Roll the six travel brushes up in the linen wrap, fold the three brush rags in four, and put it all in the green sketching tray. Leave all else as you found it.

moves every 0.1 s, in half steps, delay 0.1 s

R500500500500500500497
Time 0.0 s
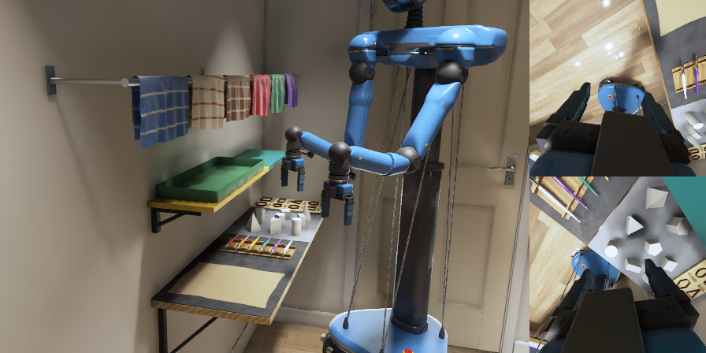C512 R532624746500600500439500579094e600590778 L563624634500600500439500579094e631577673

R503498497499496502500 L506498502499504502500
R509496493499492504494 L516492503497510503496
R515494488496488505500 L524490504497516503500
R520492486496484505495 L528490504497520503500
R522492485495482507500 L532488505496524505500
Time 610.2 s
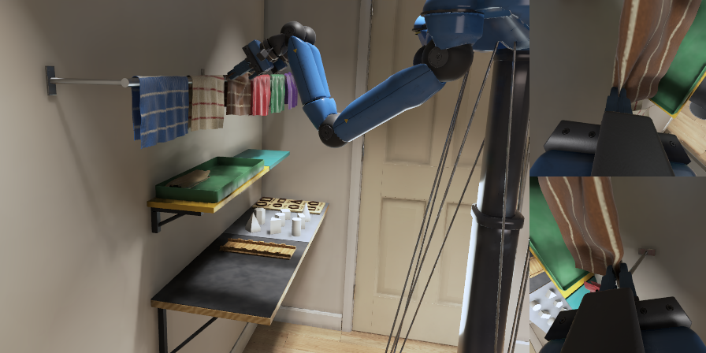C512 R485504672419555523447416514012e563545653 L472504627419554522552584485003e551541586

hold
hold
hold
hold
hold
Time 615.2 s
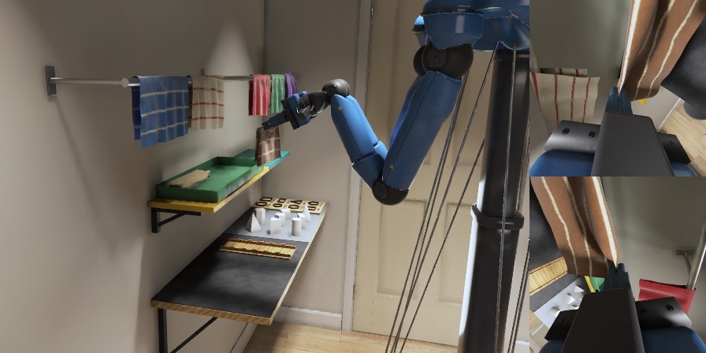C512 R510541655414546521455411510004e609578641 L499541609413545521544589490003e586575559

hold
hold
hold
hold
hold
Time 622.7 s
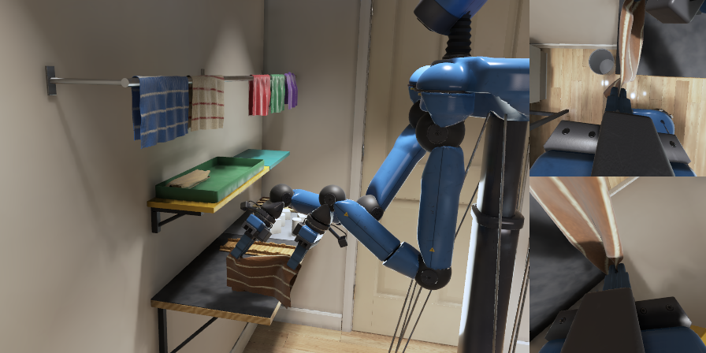C512 R478638582440575472470447421003e588610624 L521638566454589503535516592003e610625534

R491518488504492501500 L501518498511490500500
R492520499504494501500 L498520506511492500500
R492520510504496501500 L495520513511494500500
R489520519503496499500 L492520523509496499500
R487520523503498499500 L489520530509498499500
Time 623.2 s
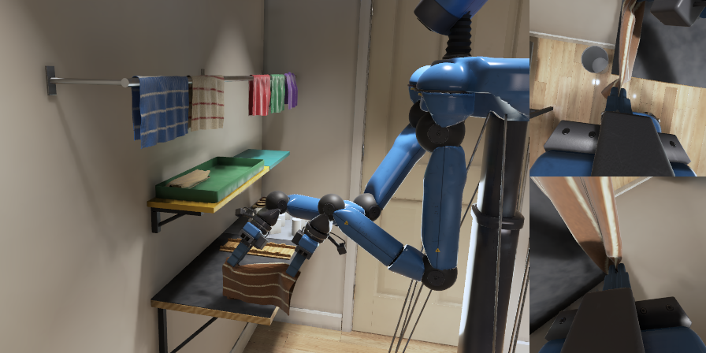C512 R476643581441576471476450417004e586609623 L520644567454589508528506596003e613624533

R488522528504500501500 L489520532509498499500
R488522528504500501500 L490520533509498499500
R491520526 L491520531507500498500
R492518529502500501500 L492518529507500498500
R492518529503500499500 L494518530
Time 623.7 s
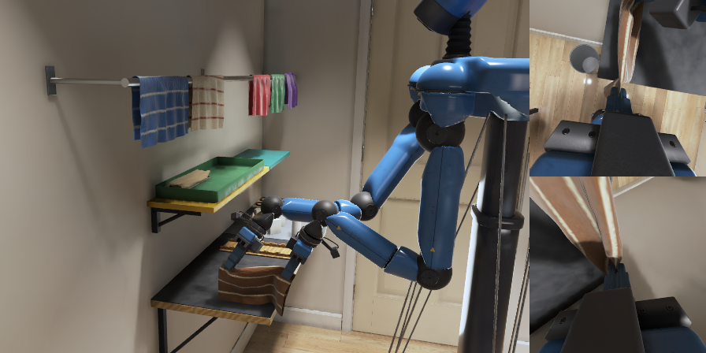C512 R473649588442576473477452416004e584608626 L517650576456589514526498596003e611625534

R492518529503500499500 L494518530504500499500
R493518531 L494518530504500499500
R495518532502500501500 L495518532504502499500
R495520532504500499500 L495518532504500499500
R497520533 L497520533504500499500
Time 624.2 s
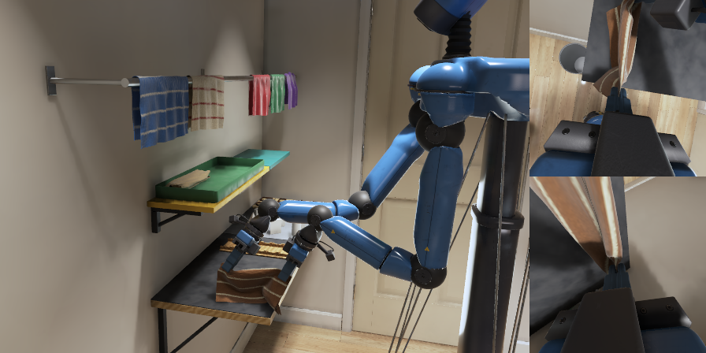C512 R471655597442577474477454414004e583608629 L515655585456588517527494596003e608625536

R496522535 L499524533504500499500
R498526535501500498500 L499526533505500498500
R498526535 L499526533505500498500
R500528536503500499500 L500526536504500499500
R502530537 L504528537504500499500
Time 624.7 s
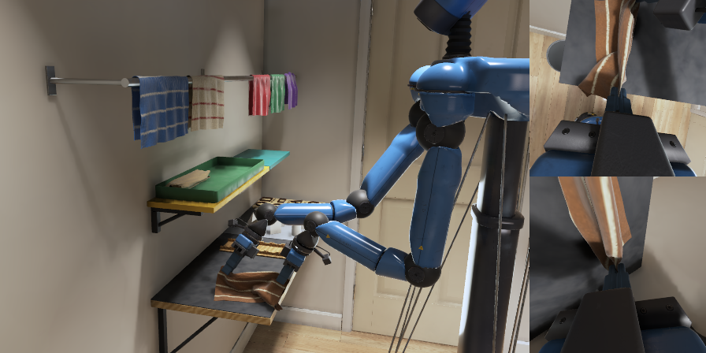C512 R470662607443578475476455414004e582608632 L514662594457588521526490596003e605625538

R504528537501498498500 L506528536504500499500
R509528541 L509526541504502499500
R510526544 L512526545504500499500
R511524542501500498500 L511524542503500499500
R511520536 L511518536
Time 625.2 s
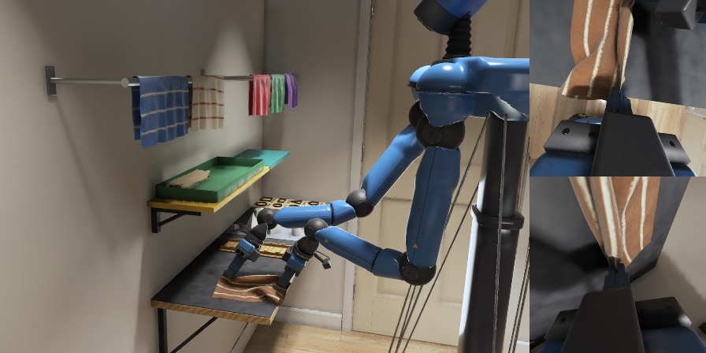C512 R472670618445579475476456413004e583609637 L516670606458588524526487596003e602625540

R506512519 L506510519
L502502505502500501500
R498498499500500500500
hold
hold
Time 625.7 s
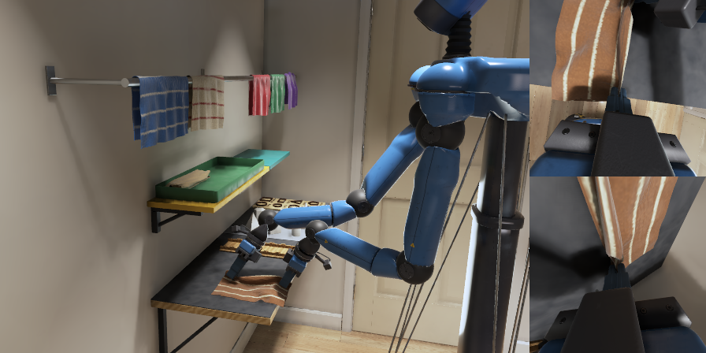C512 R473672621445580475476456413003e583609639 L517672610458587525526486595003e601624541

hold
hold
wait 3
R500500500500500500505 L500500500500500500510
R499498502500500500509 L498500499
R497498501 L497498501
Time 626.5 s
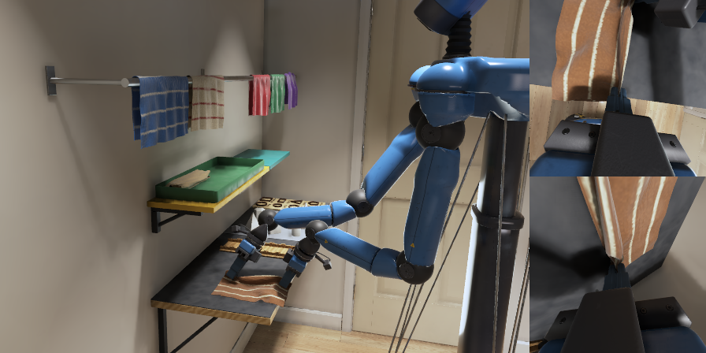C512 R473672621445580475476456413003e583609639 L517672610458587525526486595003e601624541

R497500501500500500507 L497498501500500500515
R498500499 L498498499
R500498500 L498498499
R504492501 L503492499
R507488505 L507486498500500500503
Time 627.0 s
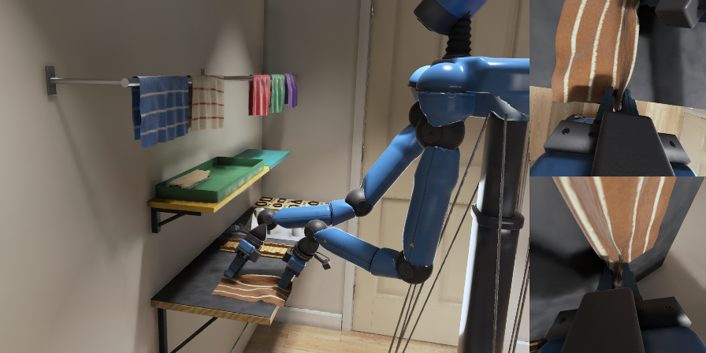C512 R472671622445580475476456413018e583609639 L517672610458587525526486595018e601624542

R510482508 L510480495
R514478507500500500504 L511476493
R517478506 L513476492
R517480506500500500506 L512480491500500500503
R516484503498500499500 L507486492500502500500
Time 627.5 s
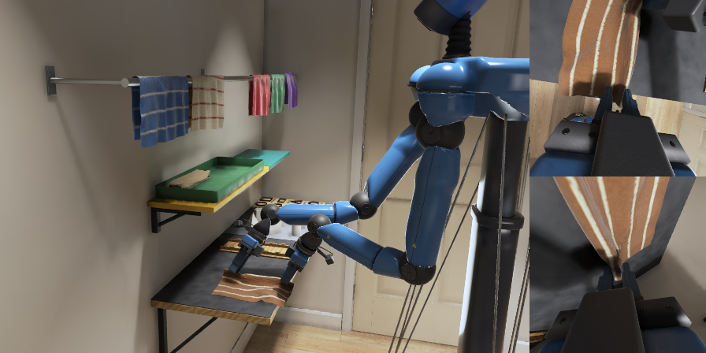C512 R475667623445580475476456413022e587612639 L519666608458587525527486595021e603625540

R516488502498502499500 L505490491497504501500
R517488500496506499500 L505490487495508502500
R520488499494510498504 L503492484493512502504
R520488499494512498500 L502492482490516503500
R522490499495512496500 L501494479490520505500
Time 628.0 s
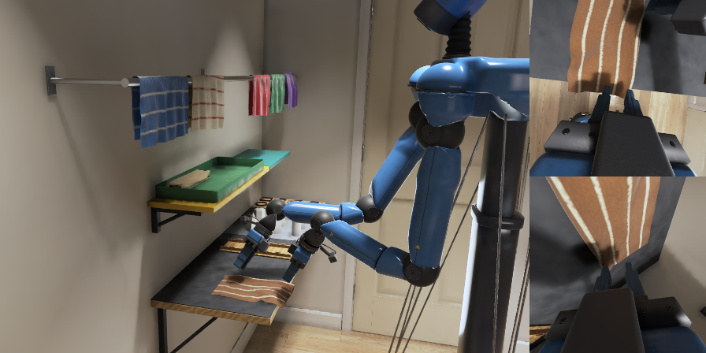C512 R480663624445580475472454416028e592615640 L521663605458588524532489594028e604625538

R522490499493516495500 L502494477489522507500
R522490497492518497504 L501494475487524508504
R525490496491518497500 L499494474485526507500
R525490496491520497500 L499494474483526507500
R525492496491522497500 L499496474482528508500
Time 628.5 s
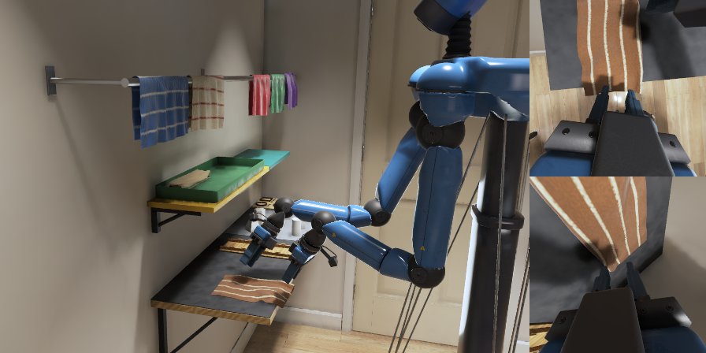C512 R487660623444580478458450425032e599618639 L521661598458588523553503585032e607625536

R527494497489522496504 L498496476482528508504
R527492497489522496500 L497494478484528509500
R527494497491522497500 L497496478484528509500
R525496494490522499500 L497498478482528508500
R525496494490522499504 L497498480482526508504
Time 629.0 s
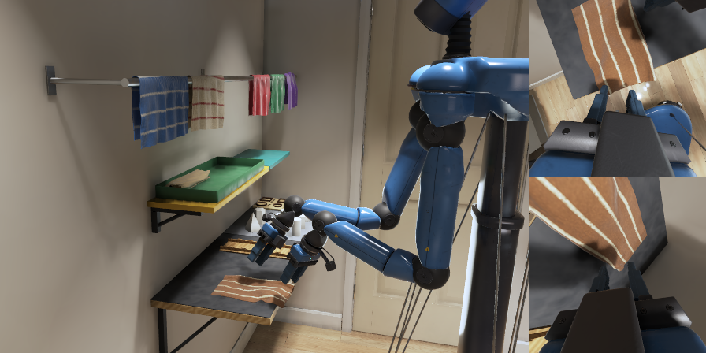C512 R494658622442580483441445441036e607620638 L520660592457588520573521566036e609625534

R527496495490520499500 L497498484484522509500
R527498495492520499503 L496498486486522510503
R528502493492520499500 L496500488486522510500
R529504491491522501500 L495502490485520512503
R532508488490524503500 L494506492486522514500
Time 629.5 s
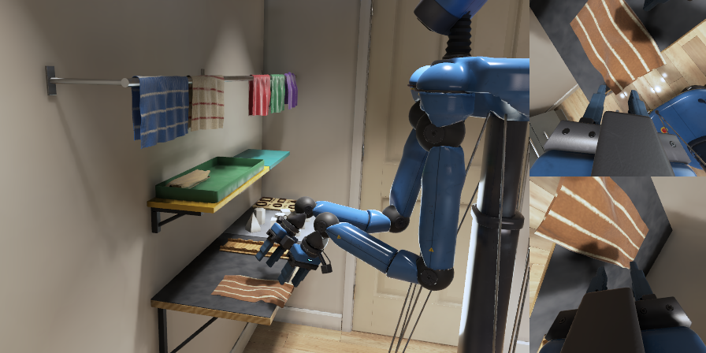C512 R501657621440579487431441459043e615623638 L519660587453587517583536543043e611625533

R533510486490526505505 L494510492486524516503
R536512483491528507500 L494510492485524518500
R536514483490528509503 L496512492484526520503
R536518483490528509500 L496512494486526521500
R534520482490530509503 L495514496488526521503
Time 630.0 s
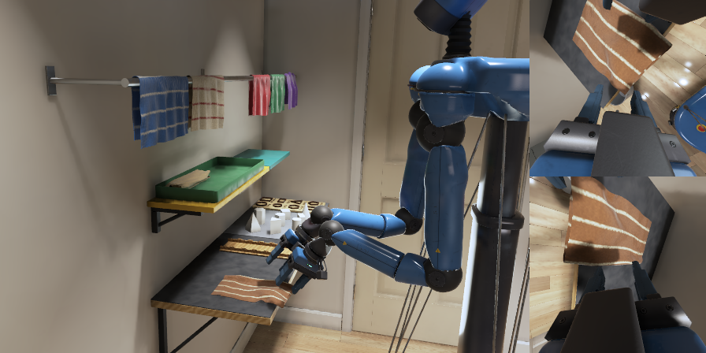C512 R511661617434575496427434484051e627624638 L518663585444581517583554517052e616624530

R533518484490530509500 L493514495488524521500
R531518484491528507503 L495514496488522521500
R529516485493524508500 L497510497489522519500
R526514488493522508503 L497512497490520516505
R520512490494518506500 L496508499493514513500
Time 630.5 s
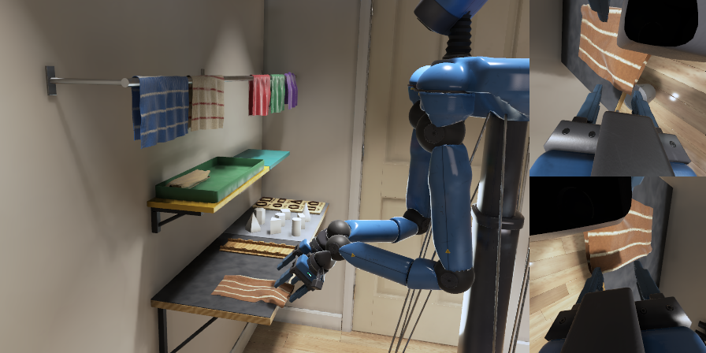C512 R520666612428569509432428509057e635625640 L516667584433571522571570491055e622623526

R515508493497512503500 L498506499495510509500
R508504496497506501500 L501504498496506505500
R503502499
hold
hold
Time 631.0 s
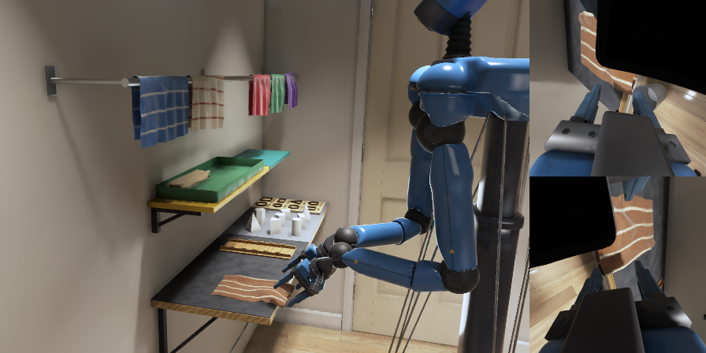C512 R523668611427567514435426518060e636625641 L516668583430567525565574482060e624623525

hold
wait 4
R502508501502500505500 L501508503502500505500
R504518501502500511500 L504516506505502510500
R506522500501498515500 L508520507505504515500
R509524499503498516497 L509522510507502517500
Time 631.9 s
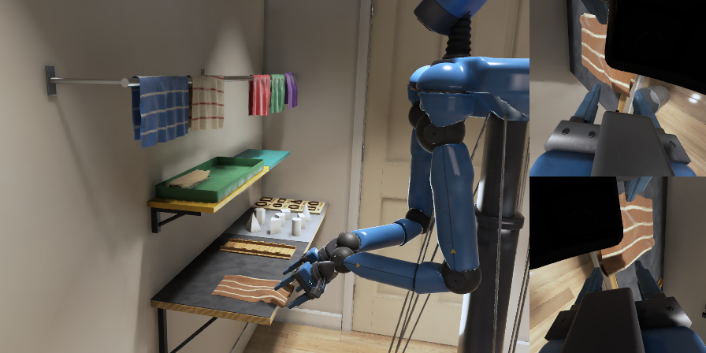C512 R524670611423563515440422517060e637625642 L516671584427563527561578483060e624622524

R507526498503498516500 L508524507507502515500
R502524501503498516500 L504524506505502515497
R497522503504498514500 L497522503504502514500
R493522502502500511500 L492520504504502512500
R487518502502500507500 L488516504504500508500
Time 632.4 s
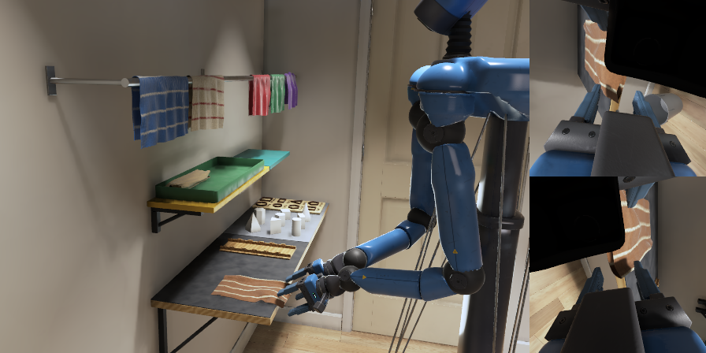C512 R524677611415550515451414514057e639625643 L517677586419550531548586486057e626622522

R484512503502500505500 L485514505502500505500
R483504507 L482506504
R481498506 L481498506
R483494505500500500497 L485494505
R490492505500500500482 L490492503500500500483
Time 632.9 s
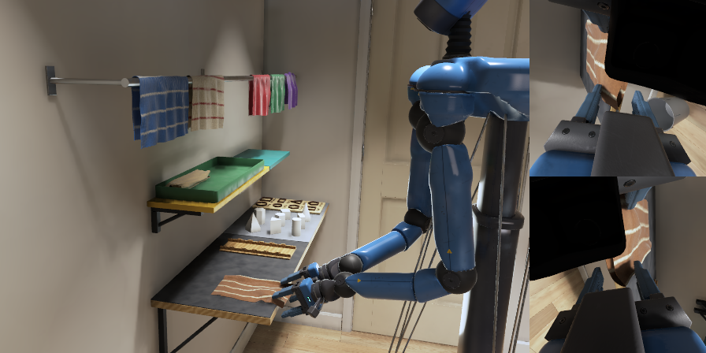C512 R520679612413547516454412513057e636625641 L513679588418547532545588488057e622623525

R497488501 L496488501
R505486498500500500467 L505486498500500500467
R510486497 L510486497
R511488498 L510486497
R507492498 L507492498
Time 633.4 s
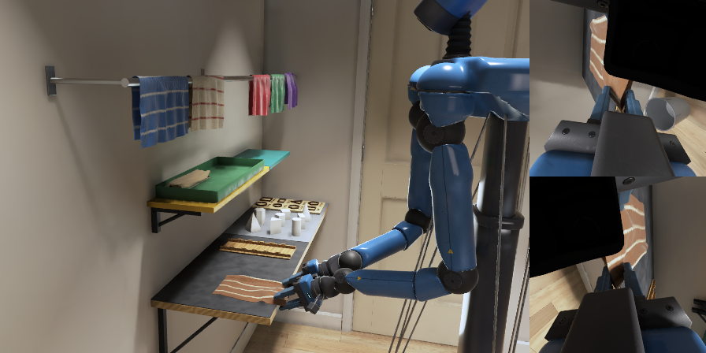C512 R520676612413547516454412513024e637625642 L513676587418547532545588488024e623623525

hold
hold
hold
hold
hold
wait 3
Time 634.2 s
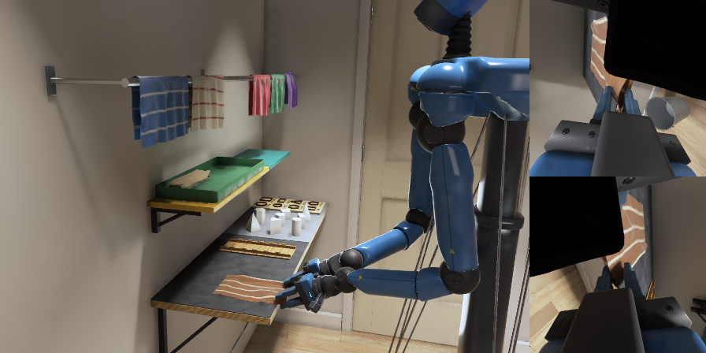C512 R521675612413547516454412513024e637625642 L513675587418547533545588488024e624622524

hold
R497496501 L497496501
R496494501500500500490 L496494501500500500490
R496496501500500500490 L496496501500500500490
R498498499500500500476 L497498501500500500490
R500500500
L500498500500500500492
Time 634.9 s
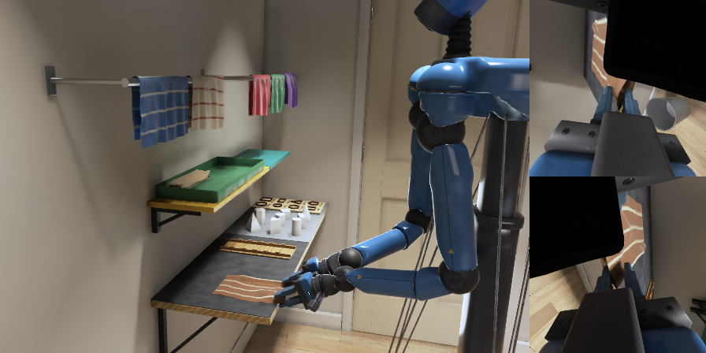C512 R520674612413547516454412513024e637625642 L513674587418547533545588488016e623623525

L501500498500500500493
L501500498
hold
hold
hold
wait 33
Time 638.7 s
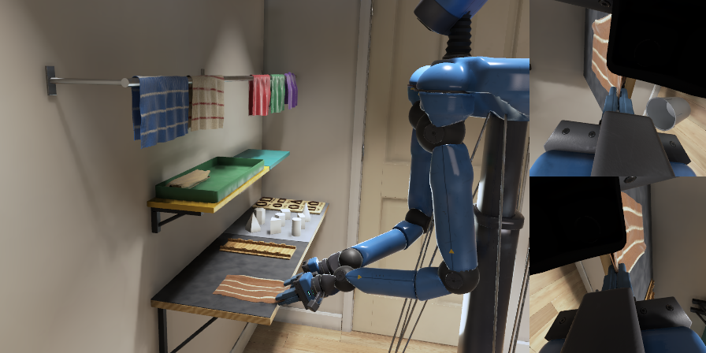C512 R520674612413547516454412513006e637625642 L513674587418547533545588488006e623623525

hold
hold
hold
hold
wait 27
R511498498499500496500 L511500498498498495500
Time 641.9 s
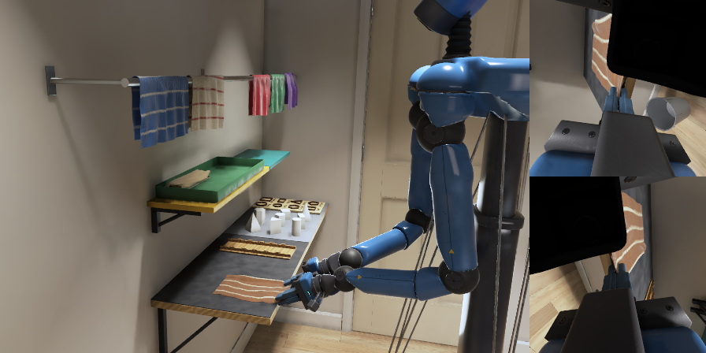C512 R520674612413547516454412513006e637625642 L513674587418547533545588488006e623623525

R524498494497500490500 L524500494497498490500
R531500492496498488500 L532498492496500488500
R535500491496498486500 L536498489495500485500
R536498489495500485500 L536500489495500483500
R536498489495500485500 L536500489495500483500
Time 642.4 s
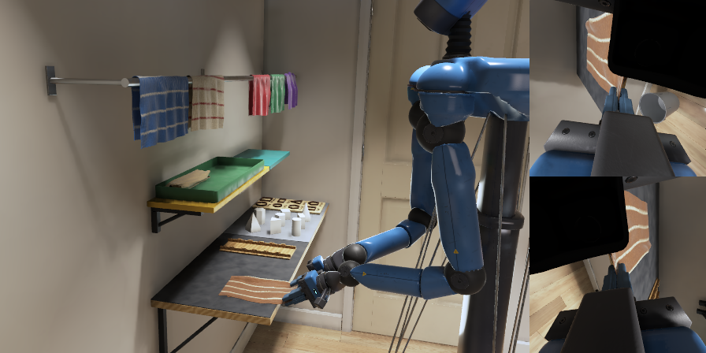C512 R526674611418555514447417514006e640624644 L519674585422555530553583485006e627621521

R535500491497500484500 L535500491495500485500
R533500491496500486500 L532500492496500486500
R533498491496500486500 L533500491496500486500
R532498492496500486500 L533498491496500486500
R531498492495500485500 L533498491496500486500
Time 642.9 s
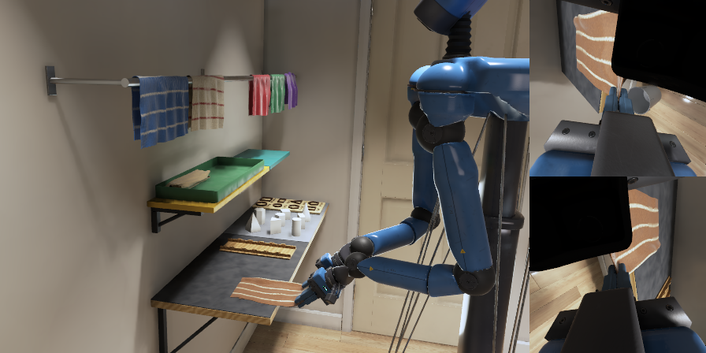C512 R536674608426567511435426518006e644624647 L529674583431567528565574482006e630620517

R529498491495500485500 L531498492496500486500
R531496492497500484500 L531496492495500483500
R531496492497500484500 L531494492495500483500
R526494492495500485500 L526494492495500485500
R521492495496500486500 L519492494496500486500
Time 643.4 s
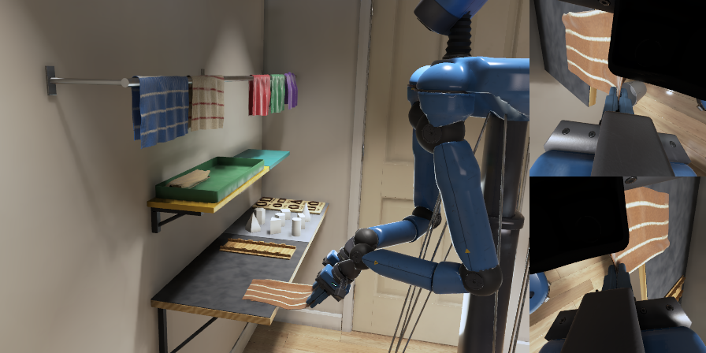C512 R545673605437577508425437520006e645624649 L538673580442577525575563479006e633619514

R510486497496500486500 L510486497496500486500
R500480500498500489500 L500480500498500489500
R495476502497500490500 L495476502497500490500
R493472502498500493500 L495472502496500492500
R493470502498502493500 L493470502498500493500
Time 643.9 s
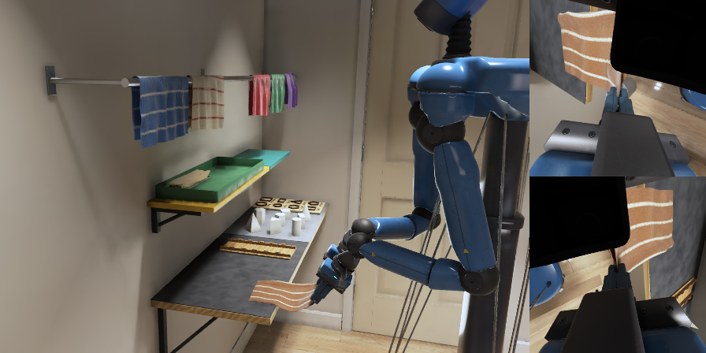C512 R547669605446584505418447522006e644624647 L540669580451584522582553477006e631619517

R492470504499500491500 L491470501499500491500
R488468504499500491500 L488468504497500490500
R484468503496500492500 L485470505496500492500
R482470504497500490500 L481470506499500491500
R478470507499500491500 L479468505497500490500
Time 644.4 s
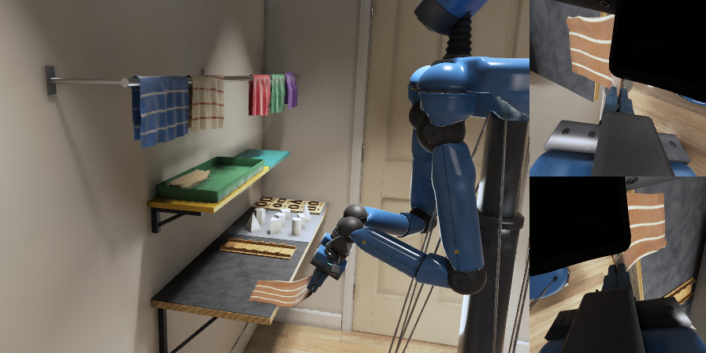C512 R544660606453588504415454523005e639625643 L537660581458588520585546476006e626622523

R478472507499500491500 L477470505496500492500
R476474506497500490500 L476474506497500490500
R476474506496502492500 L476476506497500490500
R476476506498502493500 L474478508498498493500
R474480508498500493500 L474480508498500493500
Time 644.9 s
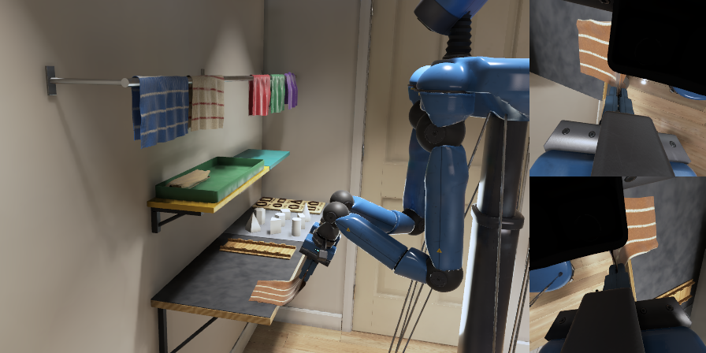C512 R538652607461592502411462525003e629625638 L531652582466592518589538475006e615624531

R471482509498500493500 L474480508498500493500
R472484507498500493500 L472484507498500493500
R472488507498500493500 L472488507498500493500
R472492507498500493500 L471492509498500495500
R471494509499500496500 L471496509498500495500
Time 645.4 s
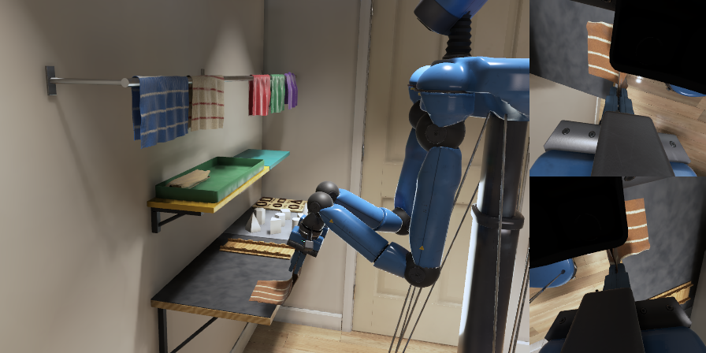C512 R530648609467595500409468526003e619623635 L523648584472595517592531475006e603625538

R471496509499500496500 L469496508499500496500
R469496508 L469496508499500496500
R469496508499500497500 L469498508
R469500508499500496500 L469498508499500497500
R469502508499500496500 L471502509499500496500
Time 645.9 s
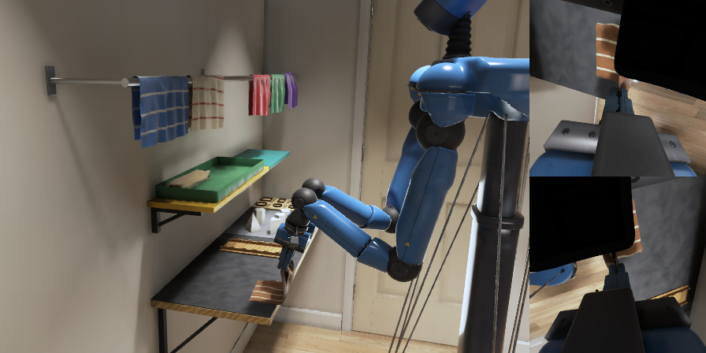C512 R522647612471596499407472526003e610621633 L515647587476596515593527474006e593623543

R471504509498500495500 L471506509498500495500
R471510509498500495500 L470508506498500495500
R469512508498500495500 L470512506499500496500
R472516507498500495500 L472516507500500494500
R476518506498500493500 L474518508498500493500
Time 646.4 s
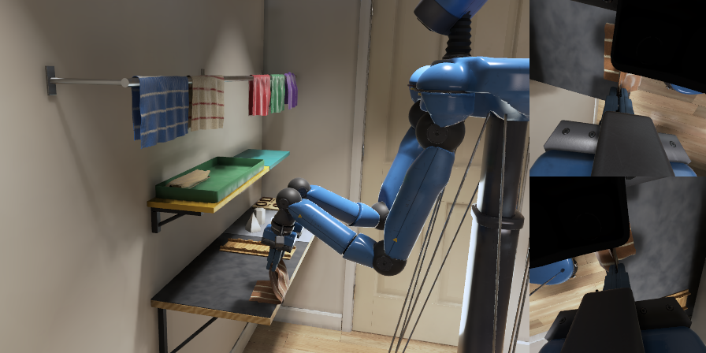C512 R513649614476597497406478526003e601618633 L506649589481597514594522474006e584621547

R476520506498500493500 L476520506496500492500
R476522506498500493500 L479522505496500492500
R478526507497500490500 L479526505499500491500
R481528506497500490500 L481528506499498491500
R483524505499500491500 L483524505496498492500
